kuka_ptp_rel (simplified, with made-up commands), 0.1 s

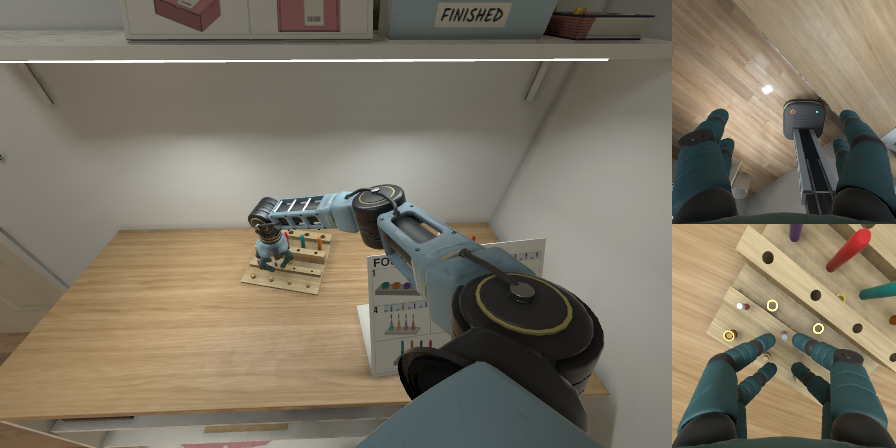R joints 73 36 -95 56 -101 62 -44, 611 -307 62, 16 -6 -98, -35 -94 0, 16, tips 19 -16 131, 19 16 131, -19 16 131, -19 -16 131. L joints 116 43 -100 87 -71 99 -46, 509 214 386, 0 0 -100, 0 -100 0, 112, tips 19 66 131, 19 -66 131, -19 -66 131, -19 66 131. Torso joints 773. Base. Head -46 41. Camera 114 -61 681, 52 -54 -66, -72 -70 0

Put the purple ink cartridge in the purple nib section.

R: PTP_REL {A1 -0.51, A2 -0.41, A3 -0.06, A4 -0.70, A5 -0.03, A6 -0.54, A7 -0.17}
R: GRIP(16.4)
